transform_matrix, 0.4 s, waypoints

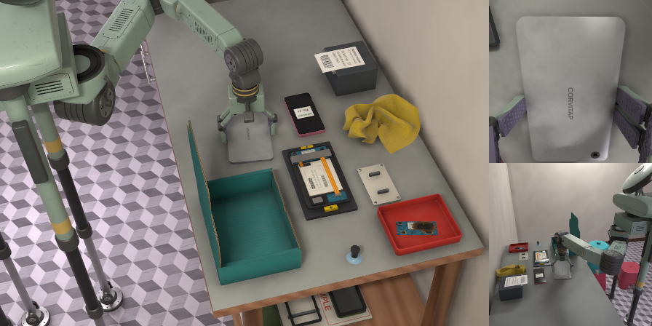R 596 -41 6, 0 0 -100, -99 16 0, 107. Base. Camera 329 -1313 1303, 13 67 -73, 97 -24 -5
matrix: -0.164 -0.986 -0.001 0.596 -0.986 0.164 -0.004 -0.041 0.004 0.000 -1.000 0.006; gripper: 0.107
base: 0.000 0.000 0.000

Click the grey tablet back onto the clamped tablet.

matrix: -0.136 -0.991 0.001 0.644 -0.991 0.136 -0.006 -0.055 0.006 -0.002 -1.000 0.064; gripper: 0.098
